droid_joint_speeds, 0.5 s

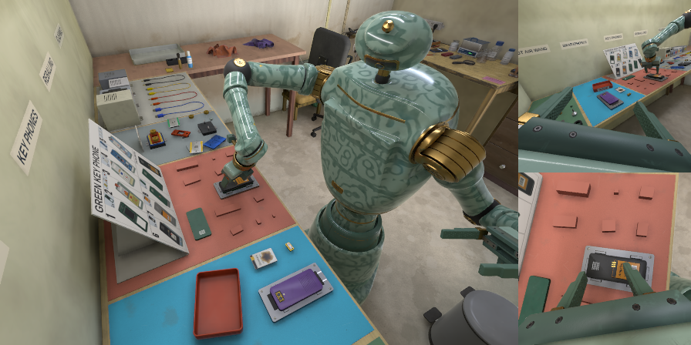R joints 114 21 -115 105 -133 112 116, 494 -165 54, 15 -44 -88, -94 -33 0, 64. L joints -31 10 88 136 -74 97 -105, 218 403 209, 86 -51 -7, -49 -77 -40, 110. Torso joints 264. Base. Camera 719 467 675, -35 -66 -66, -89 46 0

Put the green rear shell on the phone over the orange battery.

[0.04, 0.09, -0.06, 0.10, -0.15, -0.56, -0.74, 0.41, 0.00, 0.00, 0.00, 0.00, 0.00, 0.00, 0.00, 0.00, 0.000, 0.000, 0.000, 0.000]
